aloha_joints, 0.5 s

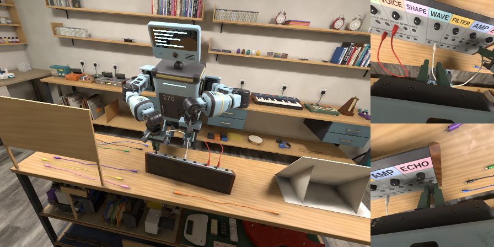R joints 106 -3 -99 55 102 -87 -123, 520 36 118, -16 0 -99, 1 -100 0, 11. L joints 118 40 -99 92 106 -93 -128, 486 214 209, -17 -2 -99, 0 -100 2, 19. Torso joints 476. Base. Camera 1256 368 719, -86 -20 -47, -27 96 8
[2.060, 0.690, -1.732, 1.613, 1.857, -1.615, -2.233, 0.17, 1.845, -0.049, -1.721, 0.967, 1.775, -1.523, -2.155, 0.10, 0.476, 0.000, 0.000, 0.000]

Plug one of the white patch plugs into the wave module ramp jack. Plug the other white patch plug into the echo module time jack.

[2.061, 0.687, -1.731, 1.603, 1.857, -1.618, -2.239, 0.17, 1.828, -0.086, -1.752, 0.868, 1.782, -1.498, -2.226, 0.00, 0.475, 0.000, 0.000, 0.000]
